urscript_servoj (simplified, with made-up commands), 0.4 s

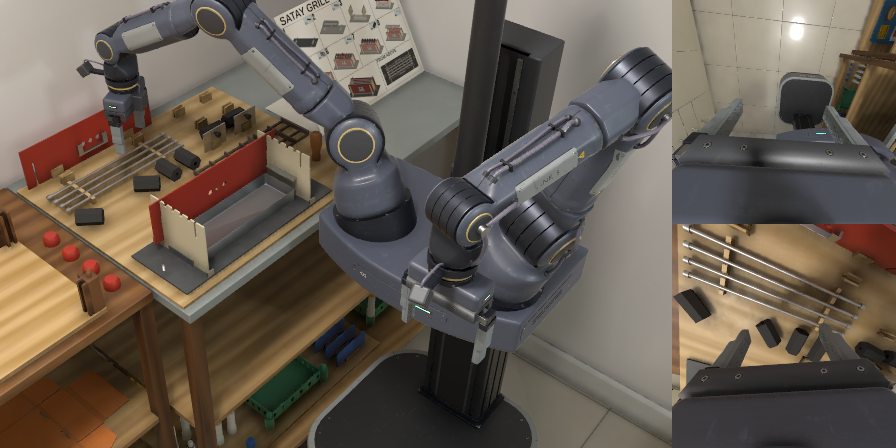R joints 45 29 -38 76 15 60 -18, 222 -688 122, 1 -2 -100, -90 -45 0, 93. L joints -11 6 -1 103 -20 76 17, 386 221 276, 0 0 -100, 0 -100 0, 110. Torso joints 528. Base. Camera 1134 625 1178, -59 -48 -64, -64 77 2
right: servoj([0.7893, 0.5067, -0.6563, 1.3221, 0.2582, 1.0393, -0.3085])
right: rq_move(40)
left: servoj([-0.1996, 0.1088, -0.0104, 1.7991, -0.3529, 1.3181, 0.2929])
left: rq_move(0)
set_torso([0.528])
set_base([0.000, 0.000, 0.0000])

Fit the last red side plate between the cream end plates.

right: servoj([0.9596, 0.7879, -0.6747, 0.8883, 0.4172, 1.1861, 0.0485])
